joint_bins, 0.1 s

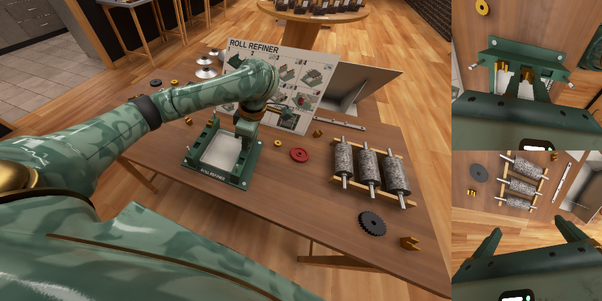R joints 132 65 -102 98 -119 109 -125, 524 -378 1146, 33 0 -94, 79 54 28, 110. L joints 72 24 -63 107 124 -140 37, 454 86 934, 1 -2 -100, -100 1 -1, 26. Torso joints 295. Base. Camera 150 29 1319, 53 23 -82, 40 -92 0

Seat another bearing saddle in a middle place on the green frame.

128 128 128 128 128 128 128 255 127 127 127 127 127 128 128 0 128 128 128 128
